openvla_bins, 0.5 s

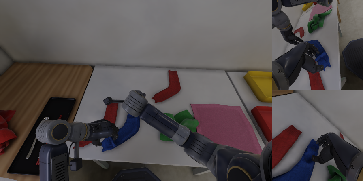R -13 80 652, 0 62 79, 6 -78 62, 47, tips 15 16 124, 21 78 125, 4 78 126, -13 78 121, -27 81 109. L -124 213 547, 0 62 78, -89 36 -29, 47, tips 15 -16 125, 21 -78 125, 4 -78 125, -13 -78 122, -28 -80 109. Base. Head -6 52. Camera 1371, 0 -62 -78

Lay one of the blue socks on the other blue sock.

128 125 124 128 128 128 126 128 128 128 128 128 128 128 128 128 128 128 128 128 128 128 128 125 125 128 128 128 126 128 128 128 128 128 128 128 128 128 128 128 128 128 128 128 128 128 128 128 128
